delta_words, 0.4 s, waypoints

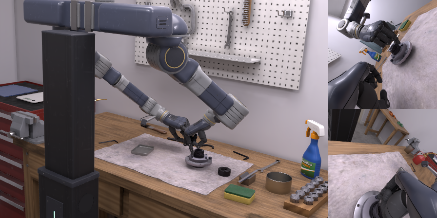R 146 609 1631, 1 100 -1, -100 1 6, 0, tips 21 44 80, 17 48 125, 6 43 74, -10 40 66, -22 39 60. L 126 621 1789, 51 86 -1, -67 41 62, 8, tips 17 -31 106, 18 -64 107, 7 -44 74, -10 -40 66, -21 -39 59. Base. Camera 677, 1 26 97, 100 -4 0

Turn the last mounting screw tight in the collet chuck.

R left 6 away 5 ccw 53t500500500i500500500m500500500r500500500l500500500 L right 0 open 1t500500500i500500500m500500500r500500500l500500500 B500500500
